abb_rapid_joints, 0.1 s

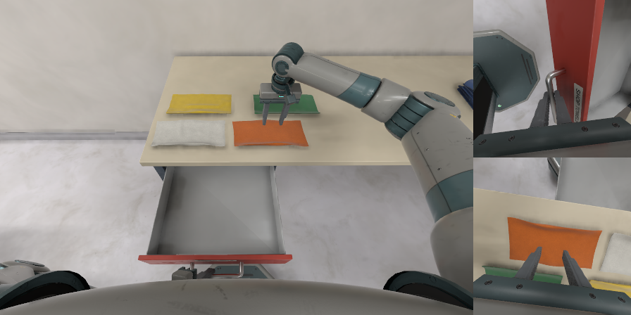R joints 72 28 -76 89 69 -92 58, 680 -140 883, 10 0 -99, 0 100 0, 54. L joints 13 42 -106 143 -26 -83 7, 174 84 701, 40 -35 -85, 90 1 43, 14. Torso joints 716. Base. Head 0 55. Camera 126 0 1430, 57 0 -82, 0 -100 0
T_ROB_R: MoveAbsJ [72.4,27.7,-75.6,88.9,69.1,-92.1,58.1], vmax, fine, tool0;
T_ROB_R: g_MoveTo 54.0;
T_ROB_L: MoveAbsJ [12.6,42.3,-105.6,142.8,-26.2,-83.1,7.2], vmax, fine, tool0;
T_ROB_L: g_MoveTo 13.8;
Set_torso [716.0];
Set_base [0.0,0.0,0.0];
Set_head [0.0,55.0];

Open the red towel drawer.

T_ROB_L: MoveAbsJ [12.7,42.3,-105.5,142.9,-26.0,-83.1,7.2], vmax, fine, tool0;
T_ROB_L: g_MoveTo 23.8;
